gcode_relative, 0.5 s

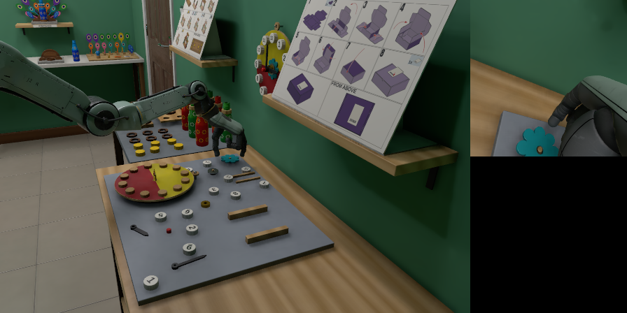R 779 -287 52, 0 0 -100, 53 -85 0, 48, tips 20 10 148, 20 102 150, 8 52 89, -13 48 80. Base. Camera -303 -932 610, 79 45 -42, 51 -86 2

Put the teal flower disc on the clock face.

G91 G1 X0.6 Y-0.1 Z-14.1 A-0.1 B-0.2 C0.0 S46.2
M100 (thumb) 0.1 3.0 0.0
M100 (index) 0.0 -1.5 0.0
